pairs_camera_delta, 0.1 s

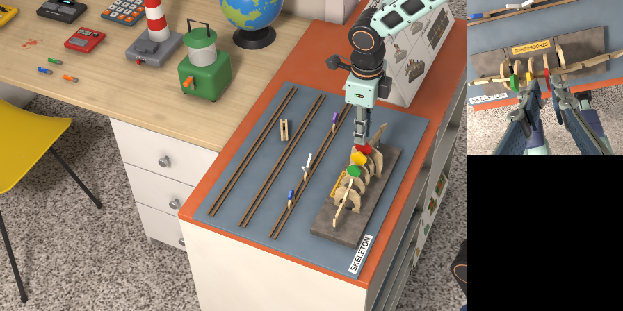R 287 -51 1495, 9 68 73, 41 -69 59, 16. Base. Camera 1277, -9 -68 -73

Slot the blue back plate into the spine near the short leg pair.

position x=-16 y=+0 z=-6 rotation rx=-0.7 ry=-5.3 rz=-5.8 | base forward=+0 left=+0 turn_left=+0.0
